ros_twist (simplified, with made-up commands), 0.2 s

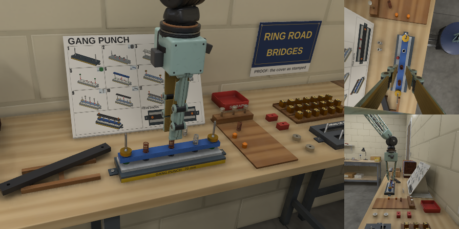R 795 373 113, 0 0 -100, -100 0 0, 32. Camera 142 645 533, 81 -33 -48, -35 -94 6

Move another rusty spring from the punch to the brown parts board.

twist: {linear: {x: 0.003, y: -0.002, z: -0.050}, angular: {x: 0.00, y: 0.00, z: 0.00}}
gripper: {position: 0.032}
